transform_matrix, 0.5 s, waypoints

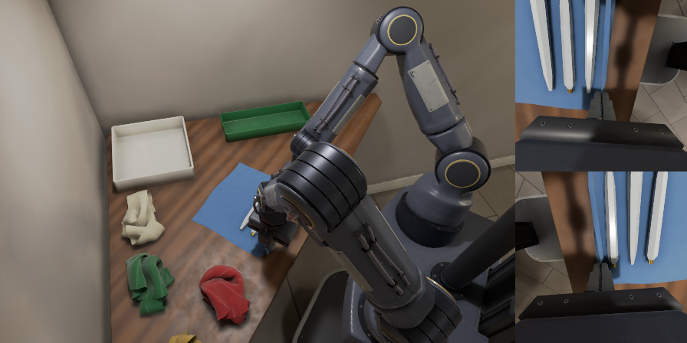R 387 -56 24, 0 1 -100, 100 0 0, 2. L 387 104 23, -1 0 -100, -100 0 1, 2. Base. Camera 223 521 889, 28 -55 -78, -86 -50 4
right matrix: 0.000 1.000 -0.003 0.387 1.000 0.000 0.005 -0.056 0.005 -0.003 -1.000 0.024; gripper: 0.002
left matrix: 0.001 -1.000 -0.006 0.387 -1.000 -0.001 -0.003 0.104 0.003 0.006 -1.000 0.023; gripper: 0.002
base: 0.000 0.000 0.000

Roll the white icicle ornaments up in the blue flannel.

right matrix: 0.000 0.998 -0.068 0.402 1.000 0.000 0.003 -0.056 0.003 -0.068 -0.998 0.044; gripper: 0.005
left matrix: 0.001 -0.997 -0.076 0.402 -1.000 -0.001 -0.003 0.104 0.003 0.076 -0.997 0.043; gripper: 0.004
